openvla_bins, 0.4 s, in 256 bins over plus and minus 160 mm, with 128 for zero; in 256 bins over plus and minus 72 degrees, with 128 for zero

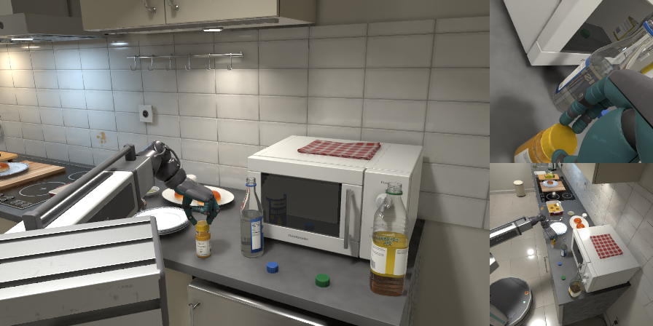R -124 163 1112, 4 96 27, 99 -8 13, 26, tips 14 27 121, 24 68 123, 6 69 121, -9 30 72, -18 31 64. Camera 565, -2 -96 -27

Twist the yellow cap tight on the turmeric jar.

128 117 125 128 128 128 76 127 121 129 128 133 129 128 131 129 128 129 131 128 128 132
